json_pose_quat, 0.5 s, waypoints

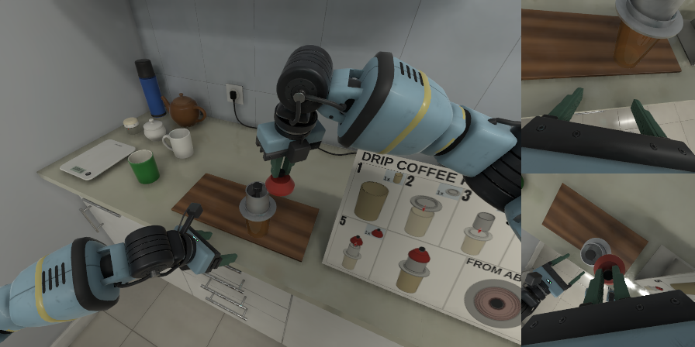R 489 -53 1125, 22 9 -97, 36 -93 -1, 16. L 441 97 912, 49 -45 -74, -68 -74 -1, 86. Base. Camera 112 -2 1440, 76 -2 -65, -2 -100 0
{"right": {"position": [0.489, -0.053, 1.125], "rotation": [0.025, -0.976, -0.180, -0.118], "gripper": 0.016}, "left": {"position": [0.441, 0.097, 0.912], "rotation": [0.127, 0.870, -0.340, 0.334], "gripper": 0.086}, "base": [0.000, 0.000, 0.000]}

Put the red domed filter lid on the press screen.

{"right": {"position": [0.507, -0.014, 1.116], "gripper": 0.000}}
